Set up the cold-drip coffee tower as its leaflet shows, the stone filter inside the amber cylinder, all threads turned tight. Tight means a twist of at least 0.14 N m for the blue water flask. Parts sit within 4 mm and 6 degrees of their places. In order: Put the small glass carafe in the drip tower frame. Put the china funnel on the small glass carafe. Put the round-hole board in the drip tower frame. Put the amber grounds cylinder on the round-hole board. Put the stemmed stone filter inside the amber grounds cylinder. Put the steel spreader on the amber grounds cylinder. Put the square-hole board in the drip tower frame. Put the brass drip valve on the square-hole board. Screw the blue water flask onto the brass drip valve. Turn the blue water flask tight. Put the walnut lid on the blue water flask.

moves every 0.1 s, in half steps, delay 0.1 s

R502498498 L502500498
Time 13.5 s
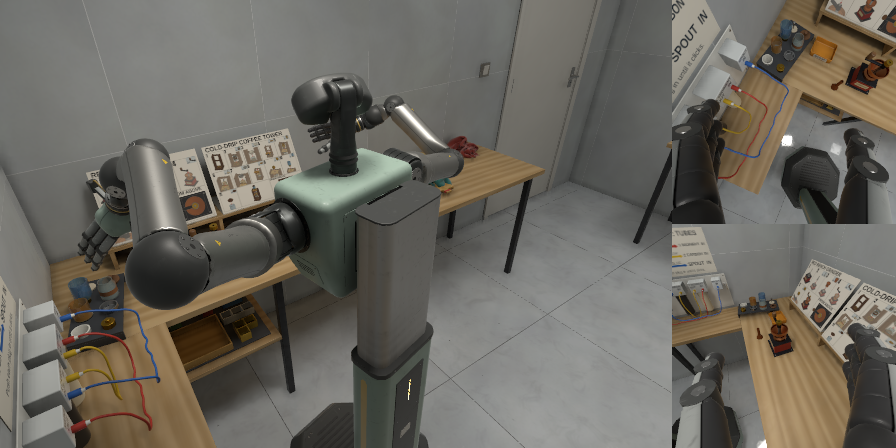C531 R481634612408534479476494597126t500425645i523574647m500574647r477574647e594644580 L377626443457583536559495581126t500576645i523426647m500426647r477426647e447581354

R502494498 L502494498
R502482498e500484500 L501482496e500484500
R502466498e500468500 L501468496e500468498
R501452496e500456500 L501454496e500456500
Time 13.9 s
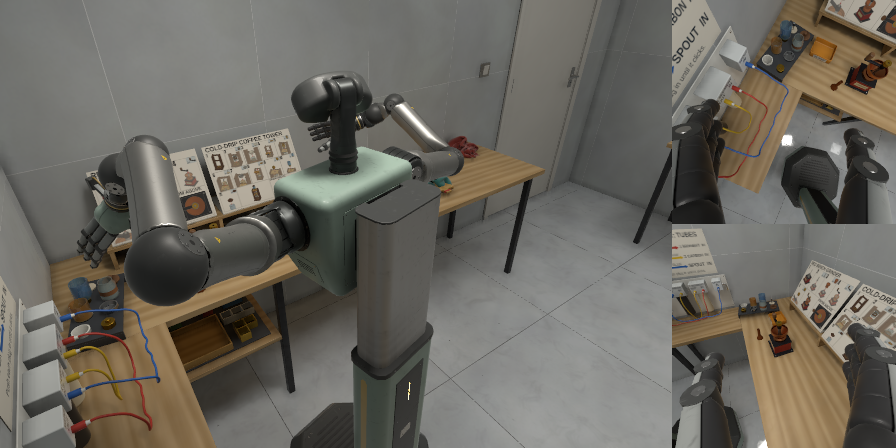C531 R481631612408534479476494597126t500425645i523574647m500574647r477574647e594643580 L377623443457583536559496581126t500576645i523426647m500426647r477426647e447579354

R499446496e500450502 L502446498e500452502
R500446498e500450502 L500446498e500452502
R502456498e500458500 L500458498e500458500
R502458498e500460500 L502460498e500460500
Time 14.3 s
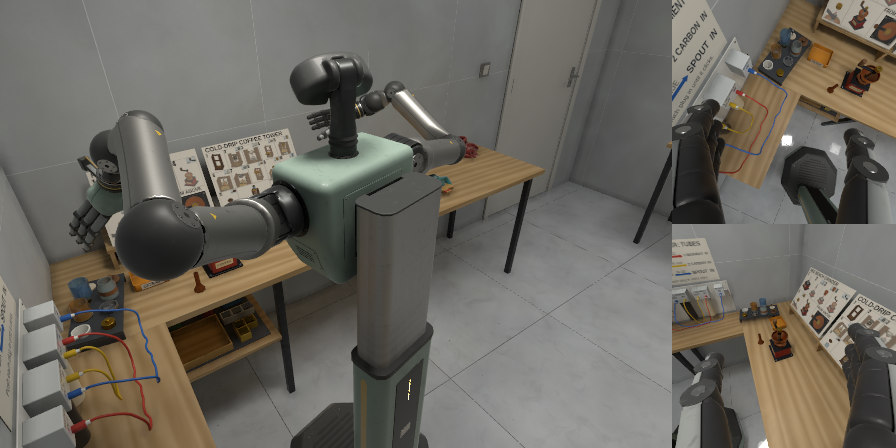C531 R481621612408534479476494597126t500425645i523574647m500574647r477574647e594632580 L377612443457583536559496581126t500576645i523426647m500426647r477426647e447569354

R502456498e500460500 L502458498e502460500
R501460496e500462500 L501462496e500462500
R501462496e500464498 L501464496e500462498
R500464498e500462498 L502464498e498462498
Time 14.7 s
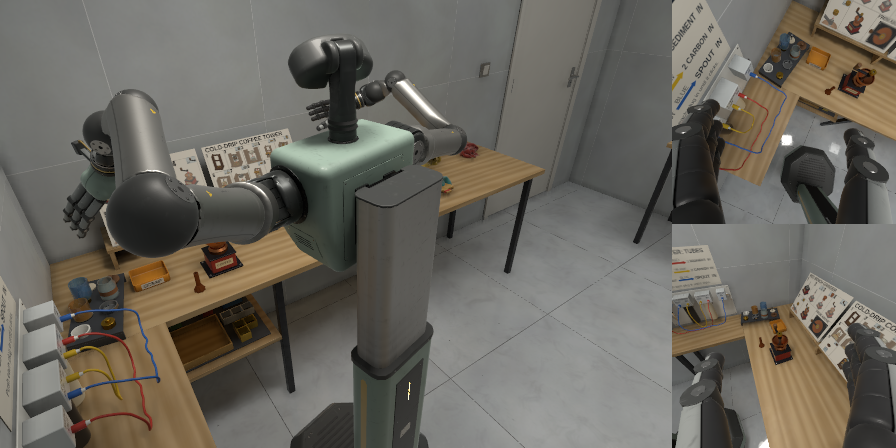C531 R481612612408534479476494597126t500425645i523574647m500574647r477574647e594624580 L377604443457583536559496581126t500576645i523426647m500426647r477426647e448561354

R500472498e500470498 L500472498e498466498
Re500488498 Le498484498
hold
hold
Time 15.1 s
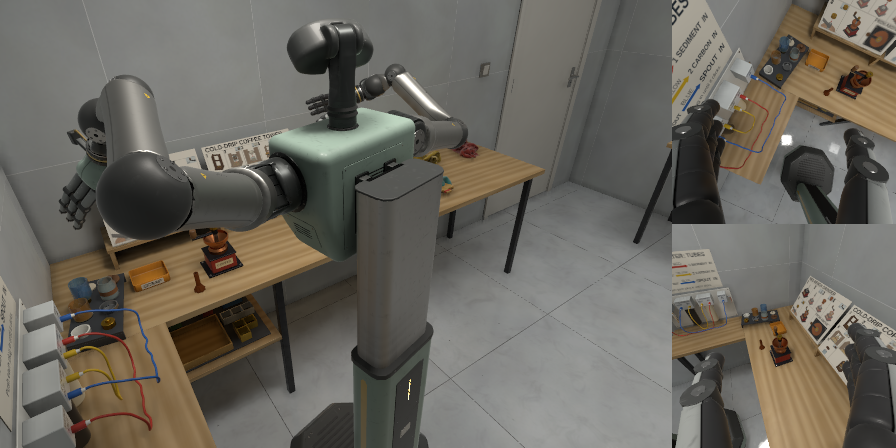C531 R481608612408534479476494597126t500425645i523574647m500574647r477574647e594618580 L377600443457583536559496581126t500576645i523426647m500426647r477426647e447554354

hold
hold
B501499499
B506495496
B516489490
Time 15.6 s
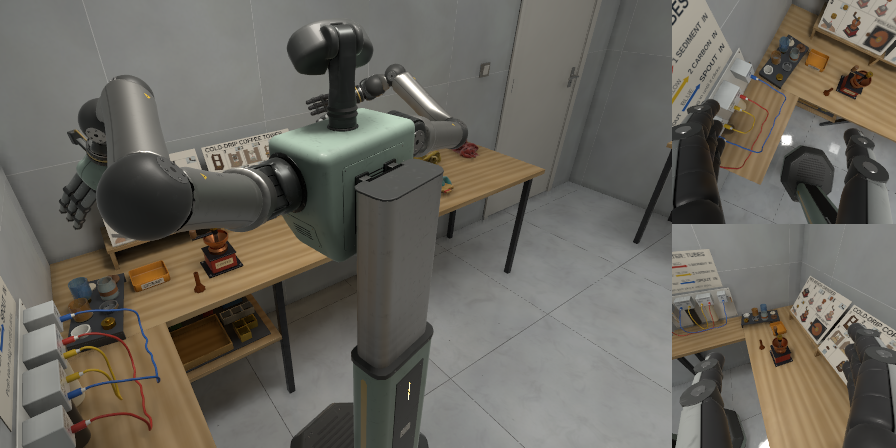C531 R481608612408534479476494597126t500425645i523574647m500574647r477574647e594618580 L377600443457583536559496581126t500576645i523426647m500426647r477426647e447555354

B527481482
B537473476
B544467471
B548464468
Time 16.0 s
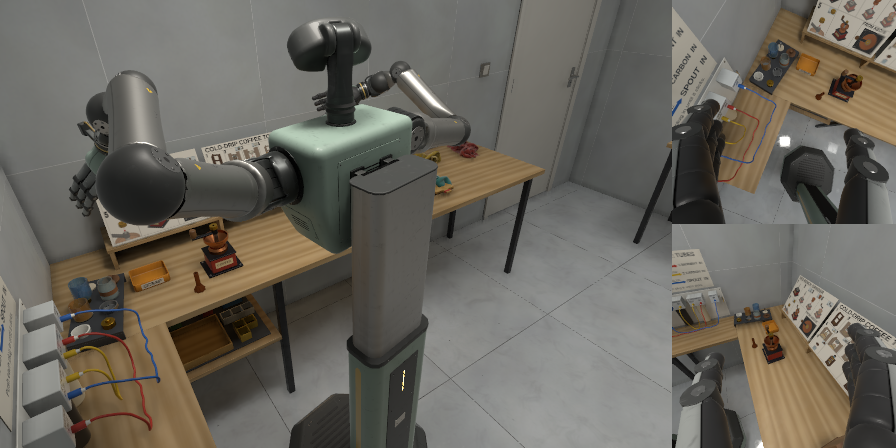C531 R486607624407534484481493598126t500425645i523574647m500574647r477574647e598618588 L374600461459582539563495578126t500576645i523426647m500426647r477426647e440555370

B550462466
B549463467
B546465469
B541469472
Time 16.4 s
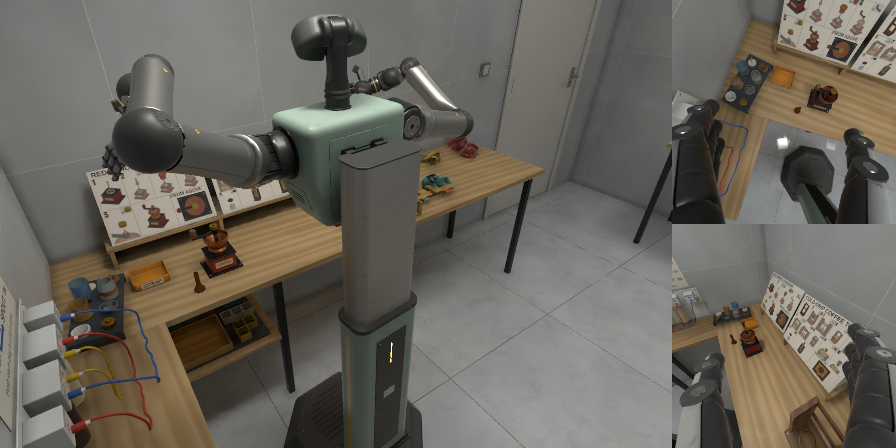C531 R499608655406534493490494599126t500425645i523574647m500574647r477574647e607618606 L372600504463583542570496571126t500576645i523426647m500426647r477426647e428555404

B534475477
B525483484
L498500488 B514490491
hold
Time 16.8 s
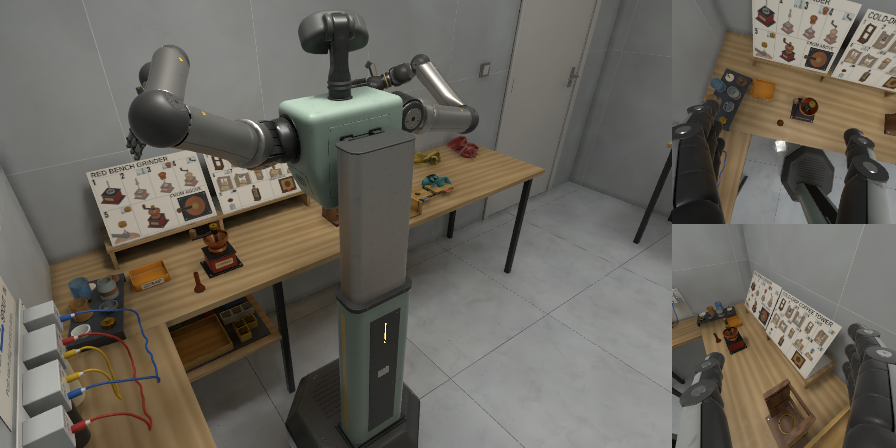C531 R511608674406534499497495600126t500425645i523574647m500574647r477574647e615618617 L373600533465583544575496566126t500576645i523426647m500426647r477426647e422555429

hold
hold
hold
hold
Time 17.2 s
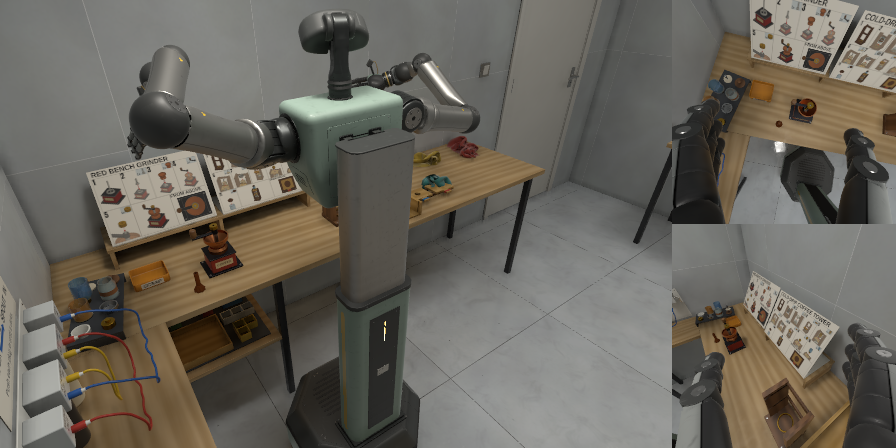C531 R512607673406534500498494600126t500425645i523574647m500574647r477574647e615618618 L373600531466582545575495566126t500576645i523426647m500426647r477426647e422555430

hold
hold
hold
hold
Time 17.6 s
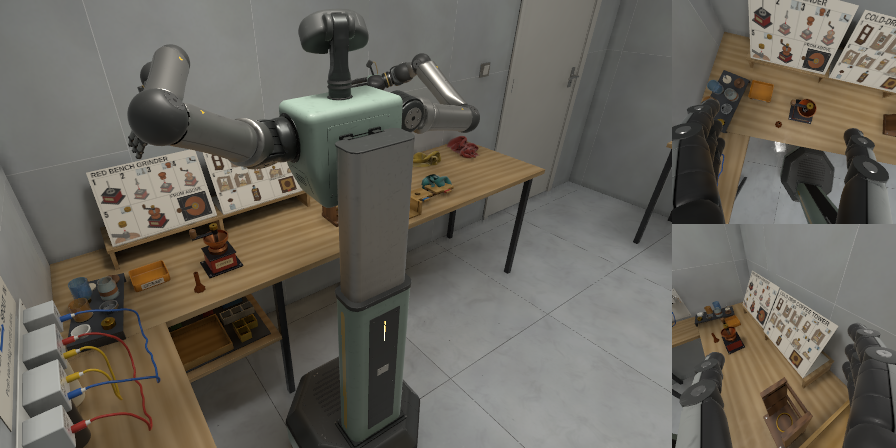C531 R511608675406534500498494600126t500425645i523574647m500574647r477574647e615618618 L373600534466583544575496566126t500576645i523426647m500426647r477426647e422554431

hold
L482516500504488499500t500497500i500503500m500503500r500503500e472514504
L462534505506476499500t500493500i500507500m500507500r500507500e449524509
L442552505510464499500t500490500i500510500m500510500r500510500e443522515
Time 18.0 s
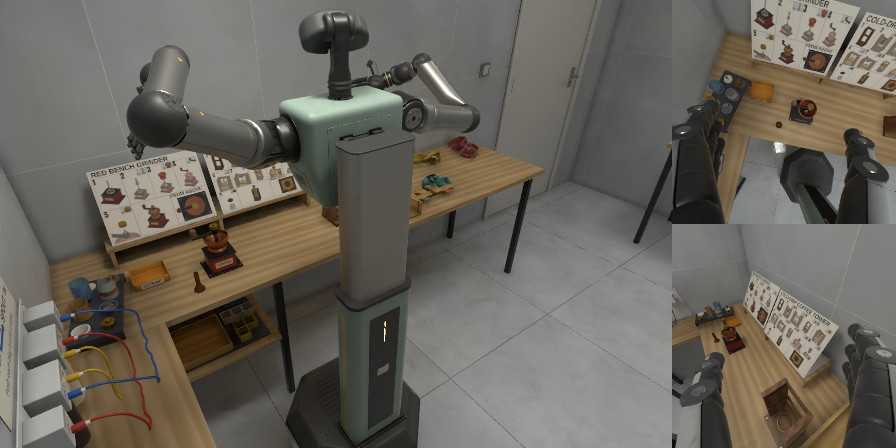C531 R512608674406534500498494600126t500425645i523574647m500574647r477574647e615618618 L372601533464582544573495569126t500575645i523427647m500427647r477427647e420556431

L428566505514452498500t500489500i500510500m500510500r500510500
L420578502516444498500t500490500i500510500m500510500r500510500
L419584500518442496500t500492500i500510500m500510500r500510500
L421588498519442494500t500494500i500511500m500511500r500511500
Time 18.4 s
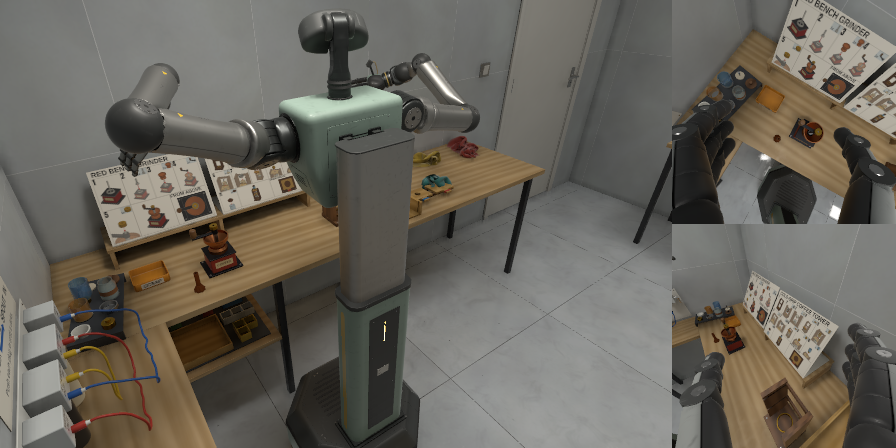C531 R511608674406534500498494600126t500425645i523574647m500574647r477574647e615618618 L357615535453579538547486587106t500563645i523439647m500439647r477439647e407559436

L423590496521444493500t500494500i500511500m500511500r500511500
L426592491523446493500t500494500i500511500m500511500r500511500
L430596487525446491500t500493499i500504500m500504500r500504500
L435598484527448491500t500492499i500504500m500504500r500504500e461528525
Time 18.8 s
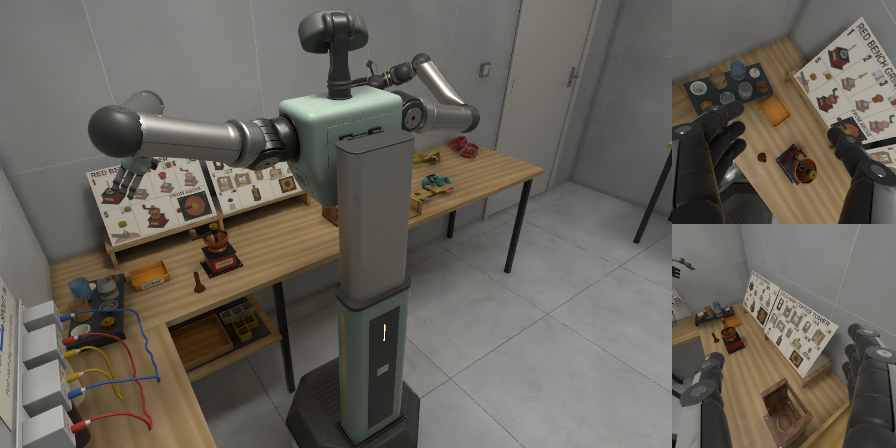C531 R511608675406534500498494600126t500425645i523574647m500574647r477574647e615618618 L339634535444578528507470595087t500556646i523452647m500452647r477452647e394565443

L437600482527450489500t500491500
L435600482528450486500t500496501i500505500m500505500r500505500
L435598484528452484500t500501500i500501500m500501500r500501500
L434600486530450480500t500499500
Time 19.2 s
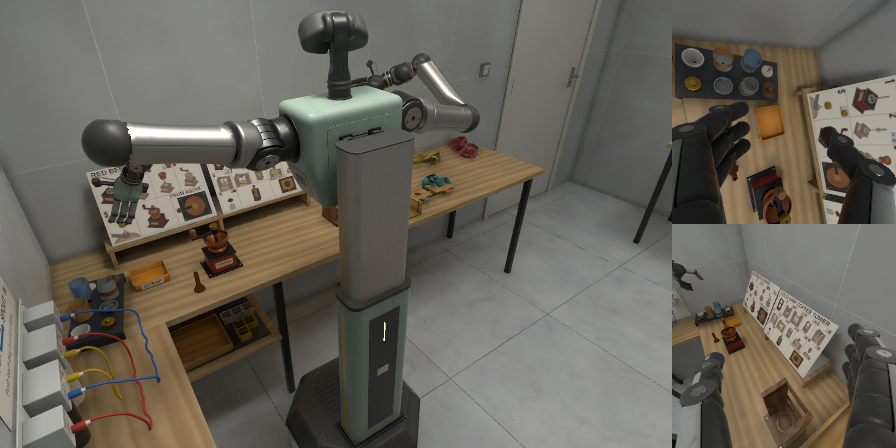C531 R511608674406534500498494600126t500425645i523574647m500574647r477574647e615618618 L324656532442578522468453583075t500548645i523456647m500456647r477456647e385573448

L430600489531450476500t500497500i500501500m500501500r500501500
L431598493531450474500t500485498i500507499m500507499r500507499
L431594495529452472500t500499500i500499500m500499500r500499500
L433590498528454470500t500500499i500498500m500498500r500498500
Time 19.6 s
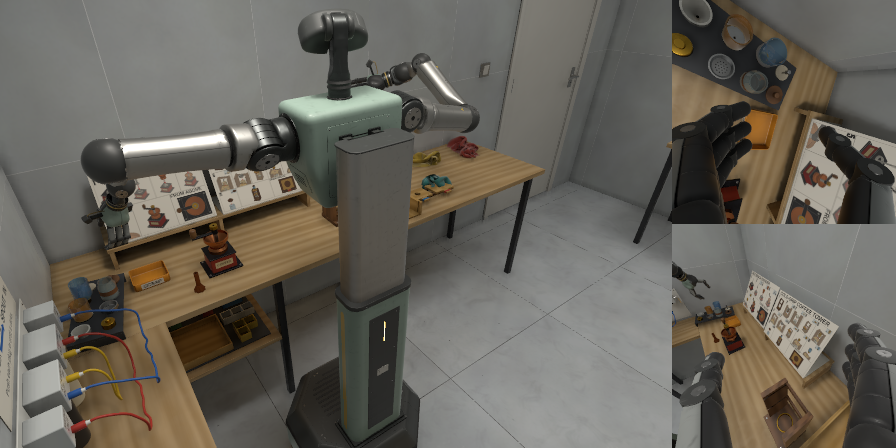C531 R511608674406534500498494600126t500425645i523574647m500574647r477574647e615618618 L309678530449584520434447553070t500545645i523458647m500458647r477458647e378586455

L441576499527460472500t500504500
L458556499522470479500
L471536498515478488500
L488516498507490495500
